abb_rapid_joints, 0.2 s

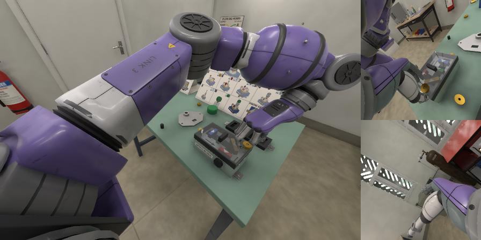R joints 51 118 30 134 -120 74 -5, 454 -298 495, 96 27 5, 28 -95 -11, 96, tips 15 -12 123, 21 106 124, 4 106 125, -13 107 122. L joints 143 19 -113 76 128 -113 -155, 488 124 104, 0 0 -100, 89 -46 0, 40, tips 15 -19 125, 24 -74 125, 6 -75 125, -10 -40 66. Torso joints 332. Base. Head 49 37. Camera 169 66 375, 52 60 -61, 76 -65 0
T_ROB_R: MoveAbsJ [51.0,117.8,30.4,133.9,-120.4,74.4,-5.4], vmax, fine, tool0;
T_ROB_R: g_MoveTo 96.0;
T_ROB_R: Set_thumb [15.0,-12.0,123.1];
T_ROB_R: Set_index [21.1,105.6,124.2];
T_ROB_R: Set_middle [4.0,106.3,125.3];
T_ROB_R: Set_ring [-12.5,106.7,121.6];
T_ROB_L: MoveAbsJ [143.1,18.7,-113.3,75.5,128.1,-113.3,-154.5], vmax, fine, tool0;
T_ROB_L: g_MoveTo 40.4;
T_ROB_L: Set_thumb [15.3,-19.1,124.7];
T_ROB_L: Set_index [23.7,-74.4,125.5];
T_ROB_L: Set_middle [6.2,-74.5,125.4];
T_ROB_L: Set_ring [-9.9,-39.9,65.6];
Set_torso [331.7];
Set_base [0.0,0.0,0.0];
Set_head [49.5,37.5];

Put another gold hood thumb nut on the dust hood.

T_ROB_R: MoveAbsJ [50.8,118.1,30.5,133.9,-120.4,74.4,-5.1], vmax, fine, tool0;
T_ROB_L: MoveAbsJ [144.7,24.7,-113.4,75.6,133.4,-113.2,-144.6], vmax, fine, tool0;
T_ROB_L: g_MoveTo 40.8;
T_ROB_L: Set_thumb [15.2,-19.2,124.6];
T_ROB_L: Set_index [24.4,-73.9,125.5];
T_ROB_L: Set_middle [5.5,-74.0,125.6];
T_ROB_L: Set_ring [-10.5,-40.2,65.3];
Set_base [-0.1,0.2,0.0];
